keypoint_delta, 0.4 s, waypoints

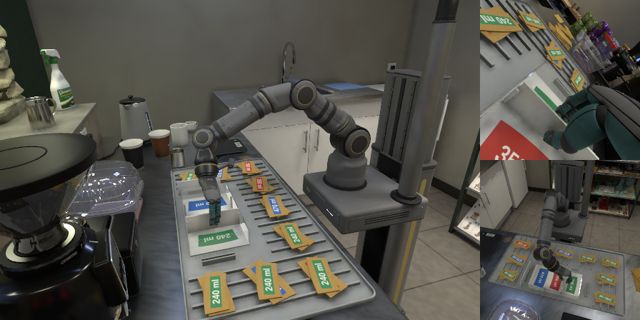R -86 468 675, -6 100 -7, 20 -6 -98, 15, tips 13 25 104, 18 53 105, 4 52 105. Base. Camera 509, -1 40 92, 100 3 0

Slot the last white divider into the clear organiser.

R494460519498500507501499495t500498500i501503500m499505500 B500500500
